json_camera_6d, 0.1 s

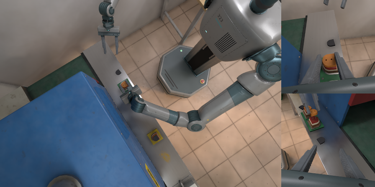R -200 -283 1039, -3 75 66, -100 -4 -1, 68. L -115 -63 1050, -40 -50 77, 82 -56 6, 40. Base. Camera 1143, 1 -10 -100
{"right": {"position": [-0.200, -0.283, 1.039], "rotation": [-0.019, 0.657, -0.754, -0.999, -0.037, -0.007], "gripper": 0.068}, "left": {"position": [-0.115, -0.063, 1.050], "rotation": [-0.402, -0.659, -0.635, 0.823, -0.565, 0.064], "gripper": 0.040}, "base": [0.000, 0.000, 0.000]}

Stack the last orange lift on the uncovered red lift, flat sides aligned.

{"right": {"position": [-0.199, -0.283, 1.039], "rotation": [-0.019, 0.657, -0.754, -0.999, -0.037, -0.007], "gripper": 0.068}, "left": {"position": [-0.118, -0.065, 1.054], "rotation": [-0.386, -0.670, -0.634, 0.837, -0.543, 0.064], "gripper": 0.030}, "base": [0.000, 0.000, 0.000]}
